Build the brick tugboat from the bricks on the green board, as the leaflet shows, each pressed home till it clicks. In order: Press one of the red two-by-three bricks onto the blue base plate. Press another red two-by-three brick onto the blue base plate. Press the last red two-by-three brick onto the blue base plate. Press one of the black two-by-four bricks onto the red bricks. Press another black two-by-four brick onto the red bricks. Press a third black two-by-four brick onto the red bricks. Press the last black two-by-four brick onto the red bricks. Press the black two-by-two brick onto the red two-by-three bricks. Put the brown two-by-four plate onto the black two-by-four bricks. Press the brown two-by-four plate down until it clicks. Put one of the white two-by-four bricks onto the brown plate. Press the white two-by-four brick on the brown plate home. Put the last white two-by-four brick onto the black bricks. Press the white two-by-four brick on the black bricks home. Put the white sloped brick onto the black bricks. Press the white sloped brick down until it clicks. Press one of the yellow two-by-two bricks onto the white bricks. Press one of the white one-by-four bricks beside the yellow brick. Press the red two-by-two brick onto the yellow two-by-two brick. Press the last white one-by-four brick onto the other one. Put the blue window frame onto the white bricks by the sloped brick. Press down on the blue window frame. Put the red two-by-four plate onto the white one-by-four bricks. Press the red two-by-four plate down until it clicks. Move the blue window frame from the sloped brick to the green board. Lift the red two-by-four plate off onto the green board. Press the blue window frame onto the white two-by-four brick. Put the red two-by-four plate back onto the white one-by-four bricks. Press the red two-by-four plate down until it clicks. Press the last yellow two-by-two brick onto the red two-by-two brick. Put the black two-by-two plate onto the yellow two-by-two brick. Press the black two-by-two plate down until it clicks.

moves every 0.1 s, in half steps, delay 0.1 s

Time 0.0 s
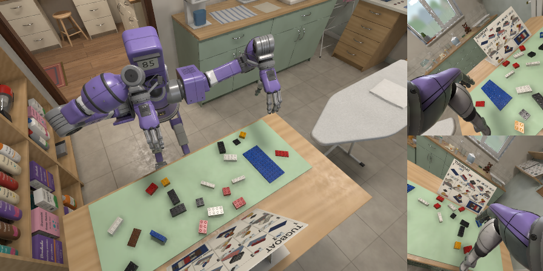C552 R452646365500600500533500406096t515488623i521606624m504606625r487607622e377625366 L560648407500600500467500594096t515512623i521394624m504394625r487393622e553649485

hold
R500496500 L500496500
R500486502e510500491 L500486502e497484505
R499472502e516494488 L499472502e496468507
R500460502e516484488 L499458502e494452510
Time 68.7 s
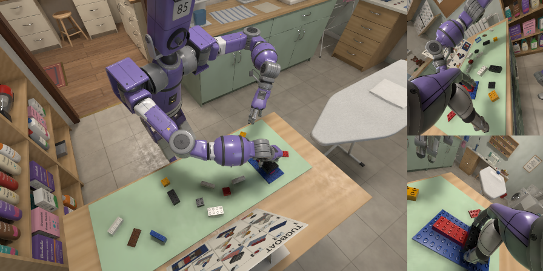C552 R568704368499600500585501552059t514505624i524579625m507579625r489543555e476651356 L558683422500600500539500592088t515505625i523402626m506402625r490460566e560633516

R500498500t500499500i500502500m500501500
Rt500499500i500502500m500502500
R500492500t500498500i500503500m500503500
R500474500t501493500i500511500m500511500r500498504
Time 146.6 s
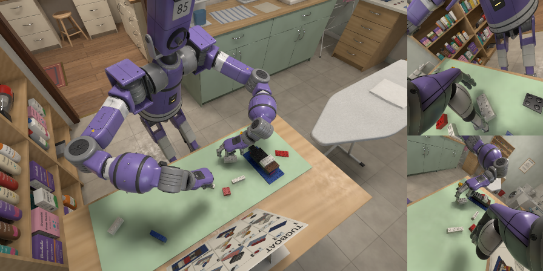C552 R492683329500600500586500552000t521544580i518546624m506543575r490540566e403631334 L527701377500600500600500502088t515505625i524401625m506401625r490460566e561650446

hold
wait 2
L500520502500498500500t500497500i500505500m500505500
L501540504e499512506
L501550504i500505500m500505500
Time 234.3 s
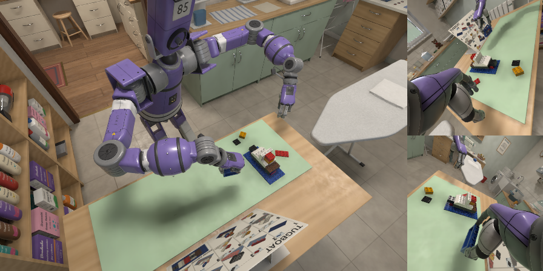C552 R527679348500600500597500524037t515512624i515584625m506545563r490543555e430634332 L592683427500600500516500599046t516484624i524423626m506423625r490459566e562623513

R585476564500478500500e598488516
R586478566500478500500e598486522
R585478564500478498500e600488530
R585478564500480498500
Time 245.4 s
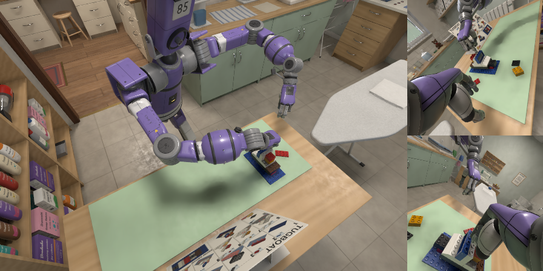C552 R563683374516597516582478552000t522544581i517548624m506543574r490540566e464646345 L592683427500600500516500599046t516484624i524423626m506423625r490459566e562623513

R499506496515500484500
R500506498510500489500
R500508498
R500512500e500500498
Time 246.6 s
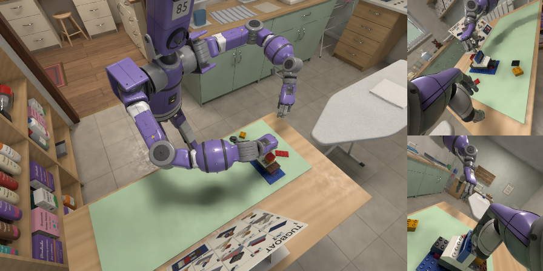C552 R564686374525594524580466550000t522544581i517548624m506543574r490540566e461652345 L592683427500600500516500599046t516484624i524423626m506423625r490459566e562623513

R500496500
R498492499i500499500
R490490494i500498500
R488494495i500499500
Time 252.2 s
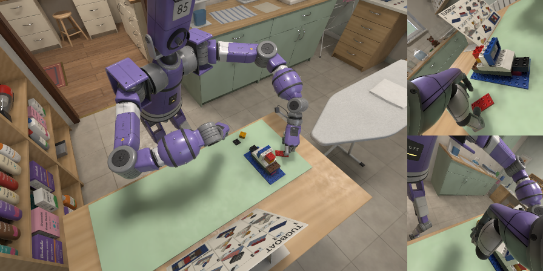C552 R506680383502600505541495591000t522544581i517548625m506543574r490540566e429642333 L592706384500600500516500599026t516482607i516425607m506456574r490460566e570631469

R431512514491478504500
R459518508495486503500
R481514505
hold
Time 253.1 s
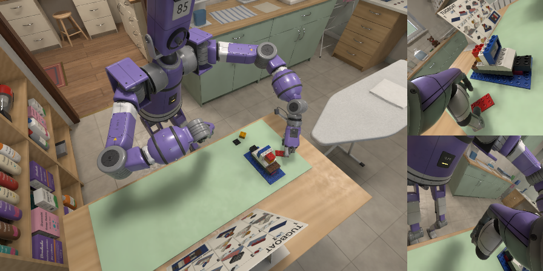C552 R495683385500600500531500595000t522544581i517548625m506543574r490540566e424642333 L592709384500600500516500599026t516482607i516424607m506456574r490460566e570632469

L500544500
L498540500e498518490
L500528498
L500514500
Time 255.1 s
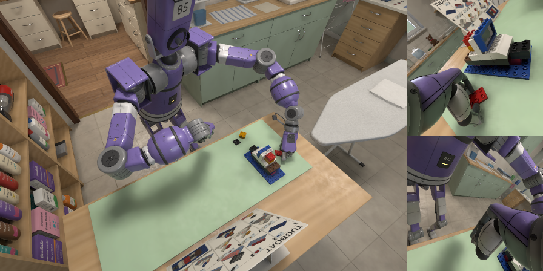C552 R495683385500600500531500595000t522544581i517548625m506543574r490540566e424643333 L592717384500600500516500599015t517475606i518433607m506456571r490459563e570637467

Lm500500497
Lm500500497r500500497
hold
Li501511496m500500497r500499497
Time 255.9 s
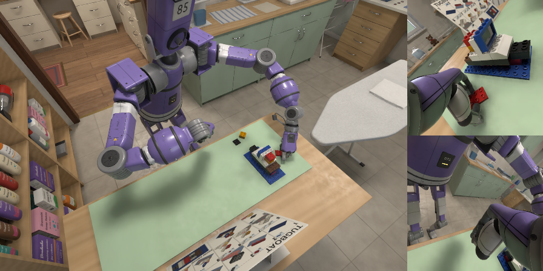C552 R495683385500600500531500595000t522544581i517548625m506543574r490540566e424643333 L592717384500600500516500599015t517475607i518433608m506456564r490458557e570637467

L500496500m500499499r500499499
L500488500
L500480500
L498474500500498500500
L494462499500494500500
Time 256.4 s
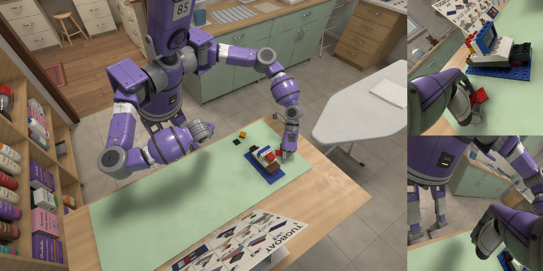C552 R495683385500600501531500595000t522544581i517548625m506543574r490540566e424643333 L592714384500600500516500599016t517475607i518433608m506455563r490457556e570635468

L488446495500490500500
L474428488500480500500
L461414483500472500500
L452408481500466500500e493414512
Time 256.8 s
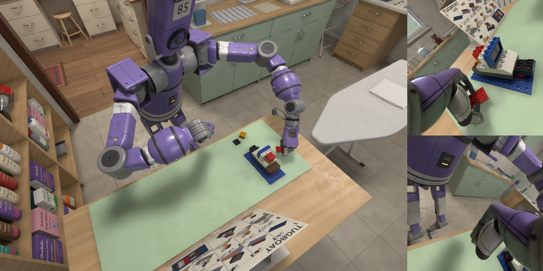C552 R495683385500600501531500595000t522544581i517548625m506543574r490540566e424643333 L588702382500600500505500600016t518475607i518433608m506455563r490457556e570622471

L448412480500462502500e490430511
L447426478500460502500e492448502
L447436476500458500500e492464494
L447460478500460500500e494480483
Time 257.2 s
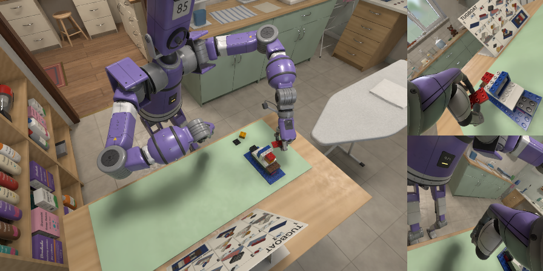C552 R495683385499600501531500595000t522544581i517548625m506543574r490540566e424643333 L578685378500600500479500598016t518475607i518433608m506455563r490457556e568610472

L449472475498460500500e492480477
L452498479500462502500e493490461
L456516480500464502500e494500456
L472532486500478500500e498510466
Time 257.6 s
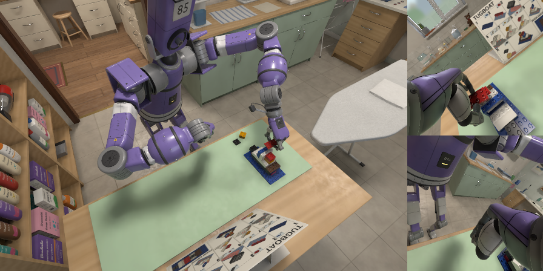C552 R495683385500600500531500595000t522544581i517548625m506543574r490540566e424642333 L568681374500600500454500589016t518475607i518433608m506455563r490457556e567608465

L485544495500490500500e499518478
L498528500
hold
hold
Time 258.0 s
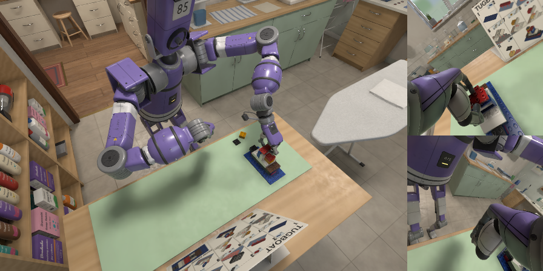C552 R495683385500600500531500595000t522544581i517548625m506543574r490540566e424642333 L565688373500600500447500585016t518475607i518433608m506455563r490457556e567611462

L500500500
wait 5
L500506500
L498510500500498500500
L498512499
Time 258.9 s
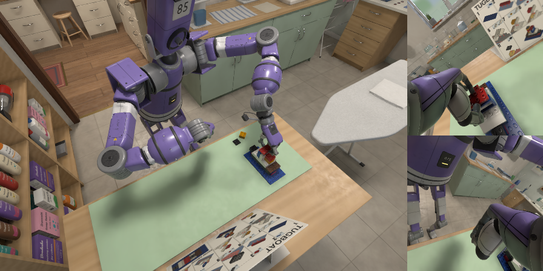C552 R495683385500600500531500595000t522544581i517548625m506543574r490540566e424642333 L565689373500600500447500585016t518475607i518433608m506455563r490457556e567611462

L498510499
hold
L500510500
L501510498
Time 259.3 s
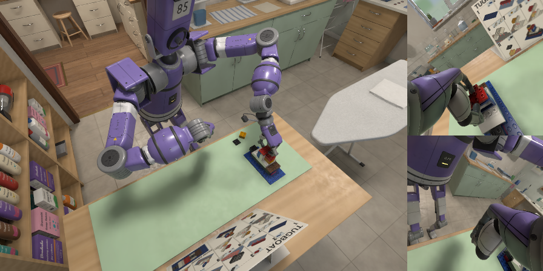C552 R495683385500600500531500595000t522544581i517548625m506543574r490540566e424642333 L565689372500600500447500585016t517475607i518433608m506455563r490457556e567612462

L503510495
hold
L502510500
L501510504
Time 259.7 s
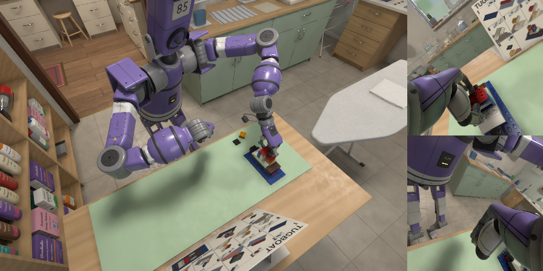C552 R495683385500600500531500595000t522544581i517548625m506543574r490540566e424642333 L565689372500600500447500585016t517475607i518433608m506455563r490457556e567612461

L499510506
L499510504
L500510500
hold
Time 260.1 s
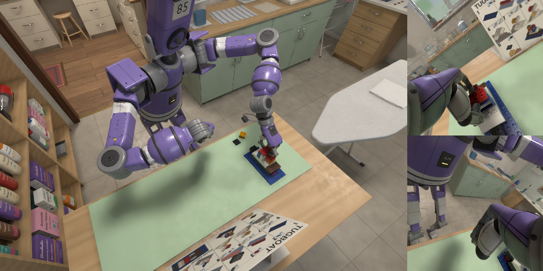C552 R495683385500600500531500595000t522544581i517548625m506543574r490540566e424642333 L565689372500600500447500585016t517475606i518433608m506455563r490457556e567612461

hold
hold
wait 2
L499496502
L499482502
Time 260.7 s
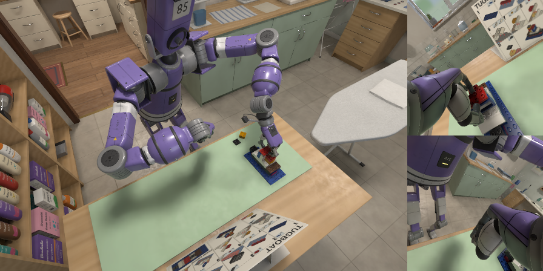C552 R495683385500600500531500595000t522544581i517548625m506543574r490540566e424643333 L565689372500600500447500585016t517475607i518433608m506455563r490457556e567612461

L500484500
L500498500
hold
hold
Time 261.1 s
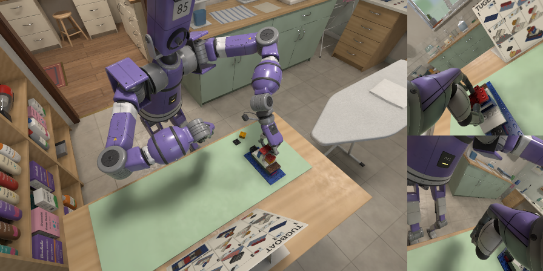C552 R495683385500600500531500595000t522544581i517548625m506543574r490540566e424642333 L565688372500600500447500585016t518475607i518433608m506455563r490457556e567611462

hold
hold
hold
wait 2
L503508497
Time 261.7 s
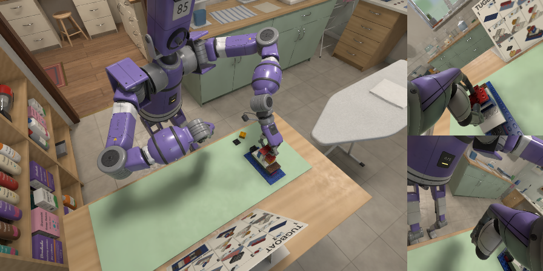C552 R495683385500600500531500595000t522544581i517548625m506543574r490540566e424642333 L565688372500600500447500585016t518475607i518433608m506455563r490457556e567611462

L505514495
L503514495
L501510498
L500510500
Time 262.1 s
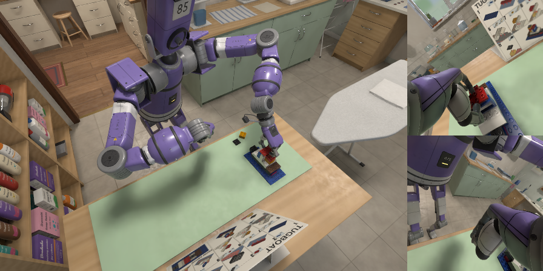C552 R495683385500600500531500595000t522544581i517548625m506543574r490540566e424642333 L565689371500600500447500585016t518475607i518433608m506455563r490457556e567612461

L500510502
L499510504
L497506507
hold
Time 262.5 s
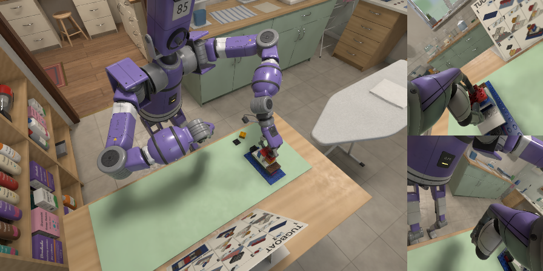C552 R495683385500600501531500595000t522544581i517548625m506543574r490540566e424642333 L565690372500600500447500585014t517474605i518433608m506455563r490457556e567613461

L499506502
L501506498
L503506497i502512494
hold
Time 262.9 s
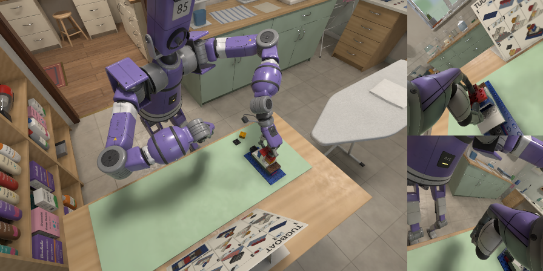C552 R495683385500600500531500595000t522544581i517548625m506543574r490540566e424642333 L565690372500600500447500585014t517473605i518433608m506455563r490457556e567613461

L500506502
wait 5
Lt501496499i501506497
Lt500499500i500501500
Lt500501500i500499500
Lt500502500i500499500
Lt500503501i500498500
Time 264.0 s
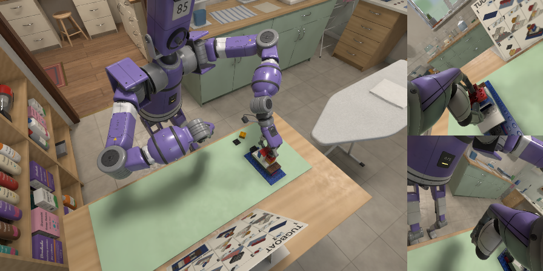C552 R495683385500600500531500595000t522544581i517548625m506543574r490540566e424642333 L565690372500600500447500585015t517474605i518432608m506455563r490457556e567613461

Lt500504501i500497500
Lt498507502i499492500m500501504r500501504
Lt497508502i498491500m500502507r500502506
Lt497507501i498492500m500502507r500503507
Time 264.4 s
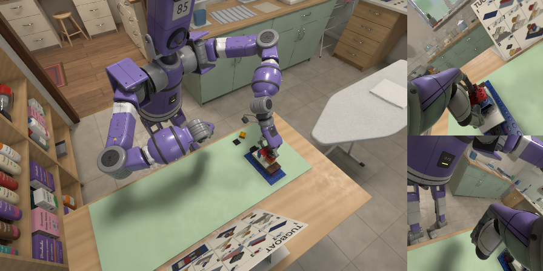C552 R495683385500600500531500595000t522544581i517548625m506543574r490540566e424642333 L565690372500600500447500585025t516481607i517426607m506457567r490459559e567613461

Lt500504500i498495500m500500506r500501505
Lt501499499m500499504r500500504
Lt502497499i500502500m500499503
L500490500i501504500r500500502e498490500
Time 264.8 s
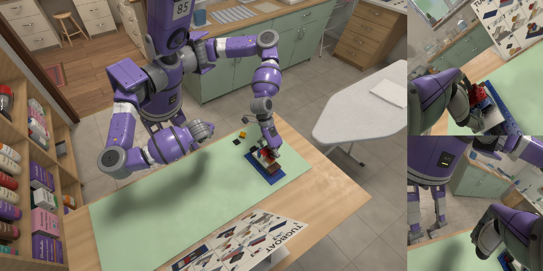C552 R495683385500600500531500595000t522544581i517548625m506543574r490540566e424642333 L565691372500600500447500585027t516482606i516422607m506457573r490460565e567613461

L500474500m500500501e497480505
L500456500i500502500e496472507
L500446500e493466512
L500450500e494472510
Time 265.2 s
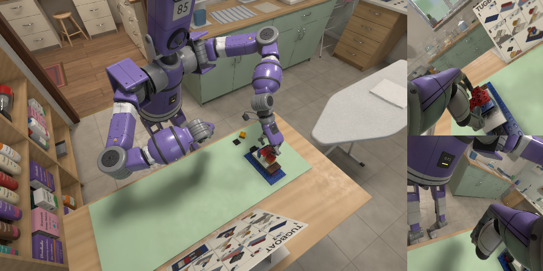C552 R495683385500600500531500595000t522544581i517548625m506543574r490540566e424642333 L565683372500600500447500585025t517481606i516425607m506457574r490460566e566608462

hold
L500494500
hold
hold
Lt504498502i500497502m500500501
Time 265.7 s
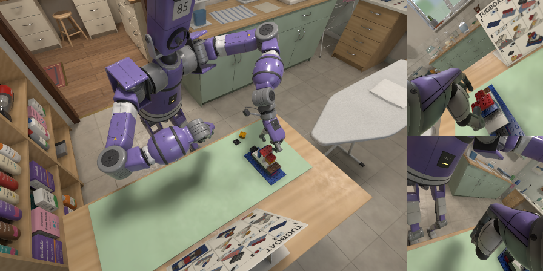C552 R495683385500600501531500595000t522544581i517548625m506543574r490540566e424642333 L565680372500600500447500585025t517481606i516425607m506457574r490460566e566606463

Lt526485504i500481507m500501515r500501507
Lt544465497i502458505m498472545r498492533
Lt545447483i505443491m497419544r495450553
Lt523439469i508458487m499399513r492406530
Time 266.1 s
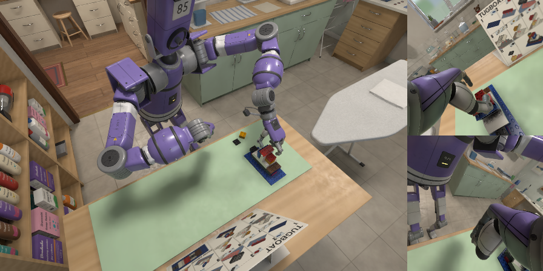C552 R495683385500600500531500595000t522544581i517548625m506543574r490540566e424642333 L565680372500600500447500585030t561450605i518382613m504427622r488450603e566606463

Lt497447469i509478487m501425486r491407495
Lt486467480i506491492m501468482r499445477
Lt491488492i502498499m500493495
Lt496505506i494521517m499521513r502504504
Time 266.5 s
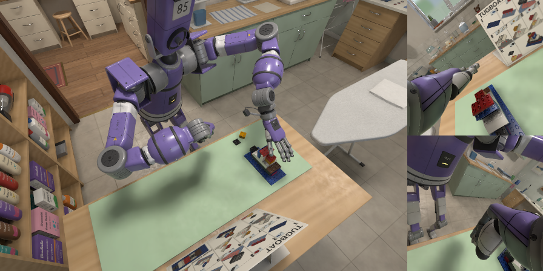C552 R495683385500600500531500595000t522544581i517548625m506543574r490540566e424642333 L565680372500600500447500585027t560398574i526358599m504352608r482357600e566606463

Lt494521513i490554529m499570515r502545521
Lt484534513i492580522m501596481r505589504
Lt472543503i498570507m503574453r507588464
Lt472537495i501541497m502532455r506552447
